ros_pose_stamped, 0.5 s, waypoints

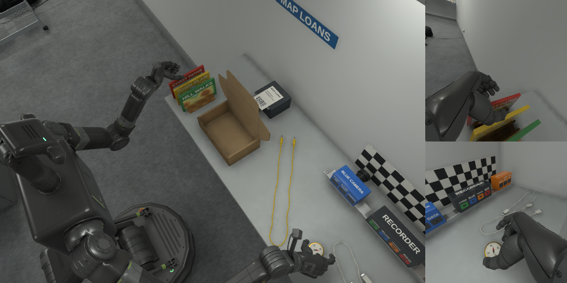R 618 -530 74, 56 28 -78, 44 -90 0, 47, tips 15 4 125, 15 90 125, 6 44 74, -10 40 66, -21 39 60. L 575 343 165, 79 -11 -60, -13 -99 1, 41, tips 15 -18 125, 21 -76 126, 4 -73 125, -12 -74 122, -28 -75 109. Base. Camera 321 -563 1185, 17 46 -87, 85 -52 -10
right_pose: {position: {x: 0.6182, y: -0.5303, z: 0.0740}, orientation: {x: -0.919, y: -0.212, z: -0.324, w: 0.076}}
right_gripper: {position: 0.0471}
right_thumb: {thumb_x: 0.0154, thumb_y: 0.0045, thumb_z: 0.1246}
right_index: {index_x: 0.0153, index_y: 0.0896, index_z: 0.1250}
right_middle: {middle_x: 0.0061, middle_y: 0.0436, middle_z: 0.0745}
right_ring: {ring_x: -0.0096, ring_y: 0.0405, ring_z: 0.0662}
right_little: {little_x: -0.0208, little_y: 0.0394, little_z: 0.0595}
left_pose: {position: {x: 0.5753, y: 0.3430, z: 0.1650}, orientation: {x: 0.893, y: -0.057, z: 0.445, w: 0.032}}
left_gripper: {position: 0.0415}
left_thumb: {thumb_x: 0.0153, thumb_y: -0.0181, thumb_z: 0.1245}
left_index: {index_x: 0.0208, index_y: -0.0760, index_z: 0.1257}
left_middle: {middle_x: 0.0043, middle_y: -0.0732, middle_z: 0.1253}
left_ring: {ring_x: -0.0122, ring_y: -0.0735, ring_z: 0.1215}
left_little: {little_x: -0.0276, little_y: -0.0755, little_z: 0.1093}
base: {forward: 0.0000, left: 0.0000, turn_left: 0.000}

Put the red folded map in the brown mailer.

right_pose: {position: {x: 0.6182, y: -0.5305, z: 0.0746}, orientation: {x: -0.919, y: -0.212, z: -0.324, w: 0.075}}
right_gripper: {position: 0.0473}
right_thumb: {thumb_x: 0.0152, thumb_y: 0.0041, thumb_z: 0.1246}
right_index: {index_x: 0.0153, index_y: 0.0897, index_z: 0.1250}
right_middle: {middle_x: 0.0065, middle_y: 0.0436, middle_z: 0.0744}
right_ring: {ring_x: -0.0097, ring_y: 0.0401, ring_z: 0.0662}
right_little: {little_x: -0.0206, little_y: 0.0394, little_z: 0.0596}
left_pose: {position: {x: 0.5908, y: 0.3612, z: 0.1486}, orientation: {x: 0.922, y: -0.022, z: 0.385, w: 0.019}}
left_gripper: {position: 0.0244}
left_thumb: {thumb_x: 0.0154, thumb_y: -0.0281, thumb_z: 0.1241}
left_index: {index_x: 0.0207, index_y: -0.0652, index_z: 0.1258}
left_middle: {middle_x: 0.0043, middle_y: -0.0657, middle_z: 0.1253}
left_ring: {ring_x: -0.0122, ring_y: -0.0662, ring_z: 0.1215}
left_little: {little_x: -0.0277, little_y: -0.0683, little_z: 0.1093}
base: {forward: 0.0001, left: 0.0000, turn_left: 0.000}
